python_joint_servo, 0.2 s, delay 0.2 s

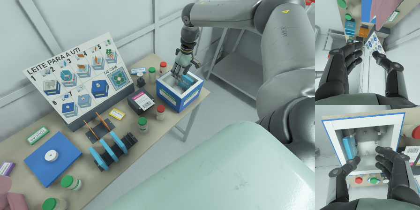R joints 97 54 -119 72 -68 13 7, 562 -470 191, -2 4 -100, -20 98 4, 36, tips 0 -27 144, 23 27 146, 0 27 146, -23 27 146. L joints 44 102 -43 101 -61 47 -49, 441 460 411, 30 -64 -70, 91 42 0, 24, tips 0 21 145, 23 -20 146, 0 -20 146, -23 -20 146. Torso joints 920. Base. Camera 115 -37 786, 48 -30 -82, -53 -85 0
right.servo_j([1.692, 0.948, -2.085, 1.261, -1.194, 0.231, 0.129])
right.gripper.move(0.036)
right.move_thumb(0.000, -0.027, 0.144)
right.move_index(0.023, 0.027, 0.146)
right.move_middle(0.000, 0.027, 0.146)
right.move_ring(-0.023, 0.027, 0.146)
left.servo_j([0.772, 1.786, -0.756, 1.756, -1.072, 0.825, -0.852])
left.gripper.move(0.024)
left.move_thumb(0.000, 0.021, 0.145)
left.move_index(0.023, -0.020, 0.146)
left.move_middle(0.000, -0.020, 0.146)
left.move_ring(-0.023, -0.020, 0.146)
torso.move(0.920)
base.move(0.000, 0.000, 0.000)

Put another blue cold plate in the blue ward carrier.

right.servo_j([1.662, 0.939, -2.003, 1.568, -1.204, 0.090, 0.425])
right.move_thumb(0.000, -0.027, 0.145)
right.move_index(0.023, 0.027, 0.147)
right.move_middle(0.000, 0.027, 0.147)
right.move_ring(-0.023, 0.027, 0.147)
left.servo_j([0.772, 1.786, -0.761, 1.756, -1.068, 0.824, -0.852])
left.move_thumb(0.000, 0.022, 0.145)
torso.move(0.922)
